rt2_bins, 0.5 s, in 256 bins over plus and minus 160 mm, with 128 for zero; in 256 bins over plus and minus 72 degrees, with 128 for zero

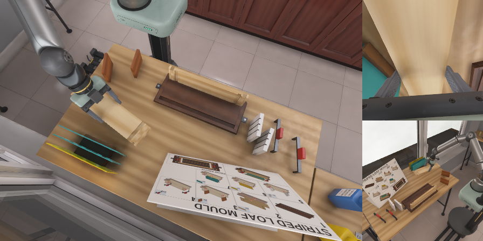R 588 191 84, 10 40 -91, -97 24 -1, 83. Base. Camera 720 532 701, -31 -12 -94, -40 92 1

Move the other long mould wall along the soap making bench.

0 128 89 178 128 128 94 86 128 128 128
